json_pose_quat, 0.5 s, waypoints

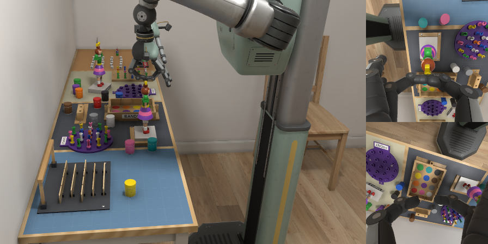R 355 -322 246, 0 0 -100, -34 94 0, 23, tips 0 -22 128, 23 102 129, 0 19 130, -23 102 129. L 380 -103 225, -2 0 -100, 99 -10 -2, 0, tips 0 7 126, 23 -79 144, 0 -4 128, -23 -85 142. Base. Camera 479 1218 723, -16 -88 -44, -99 16 5
{"right": {"position": [0.355, -0.322, 0.246], "rotation": [0.001, -0.175, 0.985, -0.001], "gripper": 0.023, "thumb": [0.000, -0.022, 0.128], "index": [0.023, 0.102, 0.129], "middle": [0.000, 0.019, 0.130], "ring": [-0.023, 0.102, 0.129]}, "left": {"position": [0.380, -0.103, 0.225], "rotation": [0.009, -0.742, -0.670, 0.008], "gripper": 0.000, "thumb": [0.000, 0.007, 0.126], "index": [0.023, -0.079, 0.144], "middle": [0.000, -0.004, 0.128], "ring": [-0.023, -0.085, 0.142]}, "base": [0.000, 0.000, 0.000]}

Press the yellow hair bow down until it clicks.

{"right": {"position": [0.356, -0.322, 0.245], "thumb": [0.000, -0.022, 0.129], "index": [0.023, 0.102, 0.130], "middle": [0.000, 0.020, 0.130], "ring": [-0.023, 0.102, 0.130]}, "left": {"position": [0.371, -0.087, 0.247], "rotation": [0.012, -0.713, -0.701, 0.010], "gripper": 0.026, "thumb": [0.000, 0.026, 0.129], "index": [0.023, -0.098, 0.133], "middle": [0.000, -0.025, 0.130], "ring": [-0.023, -0.097, 0.134]}}
